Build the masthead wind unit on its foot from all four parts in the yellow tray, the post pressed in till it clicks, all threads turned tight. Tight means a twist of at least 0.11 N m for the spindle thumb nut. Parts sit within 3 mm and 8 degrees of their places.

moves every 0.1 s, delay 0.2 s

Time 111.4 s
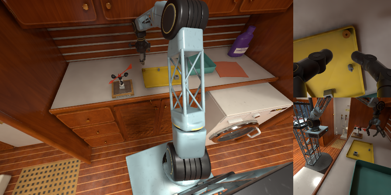C550 R493637467507599509510490599033t500471676i530625657m500527678r470625657e529532359

R505507505499481500500
R505507504499481500500
R505507504499481500500
R503507504499481500500
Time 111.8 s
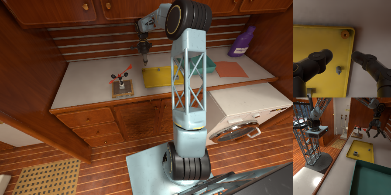C550 R496641469505599509477492597033t500471676i530625657m500527678r470625657e535535362

R504508504499481500500
R503508503500481500500
R504507502500481500500e515505505
R503507502500481501500e516506505
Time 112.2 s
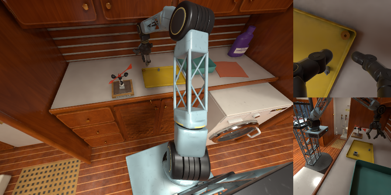C550 R497644471502600509453493588033t500471676i530625657m500527678r470625657e538537364

R504508503500482501500
R503506502500484501500
R502504502500488500500
R501502501500493500500
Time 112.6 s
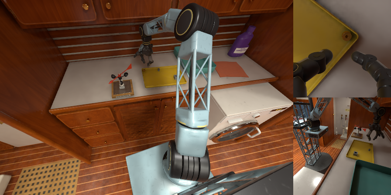C550 R499647472499600509429493570033t500471676i530625657m500527678r470625657e545539367

R500501501
hold
hold
hold
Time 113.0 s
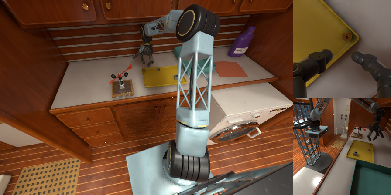C550 R499648472498600509424493565033t500471676i530625657m500527678r470625657e546540367

R498504499499503500500
R495509499497505500500
R492514499495507499500
R491516499495508499500
R492518499496507499500
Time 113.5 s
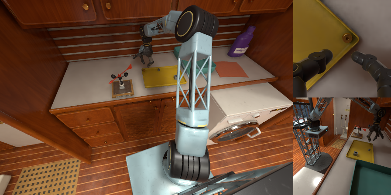C550 R498649472498600507427494568033t500471676i530625657m500527678r470625657e545541369

R496518499497505500500
R498517499
R500514500
R500508500
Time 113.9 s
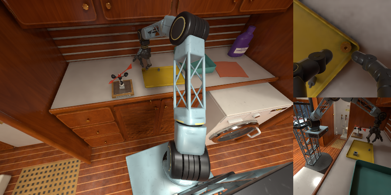C550 R495658472500600500435500576033t500471676i530625657m500527678r470625657e541547374

hold
hold
hold
R501501500
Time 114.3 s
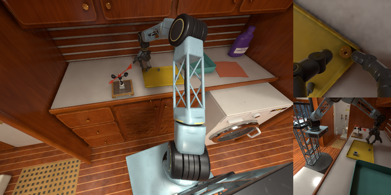C550 R495661472499600500434499575033t500471676i530625657m500527678r470625657e541548375

R501502499
R501502498
R502501497
R503502497
R504502496
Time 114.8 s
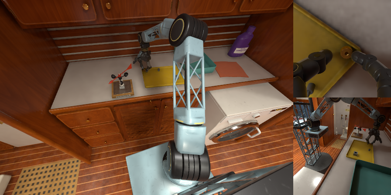C550 R495661471499600500434499575033t500471676i530625657m500527678r470625657e541548374

R505502495
R506503493
R506502493
R505500494m500498500
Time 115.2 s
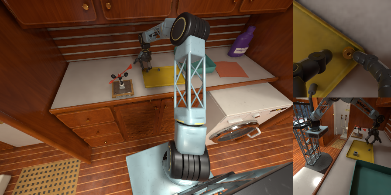C550 R497662469499600501434499575035t500471676i530625657m500529678r470625657e542546373

R505500494
R505500495m500498499
R504499496
hold
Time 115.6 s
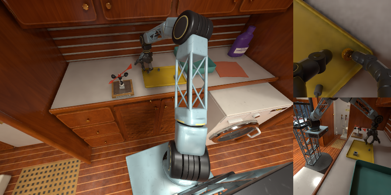C550 R499663467499600501434499575034t500471676i530625657m500528678r470625657e544544371

R499501500
R498503502m500499500
R498504502
R498503502
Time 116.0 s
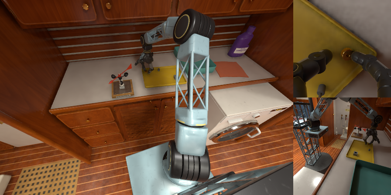C550 R500662466499600501434499575033t500471676i530625657m500527677r470625657e544544371

hold
hold
Rm500500501
hold
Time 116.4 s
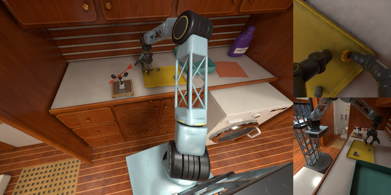C550 R499664467499600500434499575033t500471676i530625657m500526678r470625657e543545372

hold
R502499499
R503497499m500501500
R504496498
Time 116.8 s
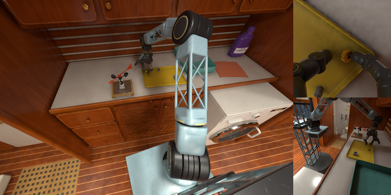C550 R499663467499600501434499575033t500471676i530625657m500527678r470625657e543545372

R504497498
R504497497
R503498497
R502498498
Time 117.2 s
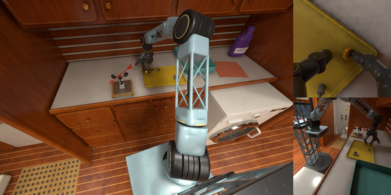C550 R500662466499600501434499575034t500471676i530625657m500527678r470625657e544544371

hold
R499499502
R497499504
R495501505e500506505
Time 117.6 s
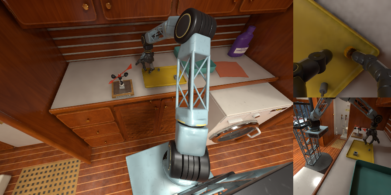C550 R501662465499600501434499575034t500471676i530625657m500528678r470625657e545543370

R495503504
R497504504
R497505503
R498505502
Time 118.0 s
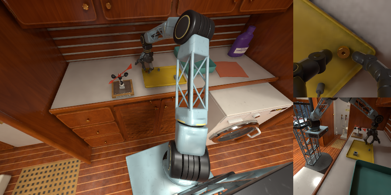C550 R500662467500600500434499575034t500471676i530625657m500528678r470625657e544545372

R499504501
R500502500
hold
hold
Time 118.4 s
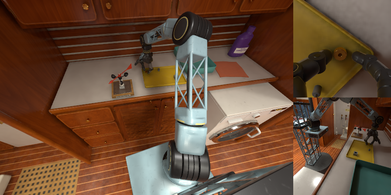C550 R499664468499600500434499575034t500471676i530625657m500528678r470625657e544546373

hold
R500501498t500503500m500496500
R501502497t500505500m500494500
Rm500494500
R500501499t500505500m500494500
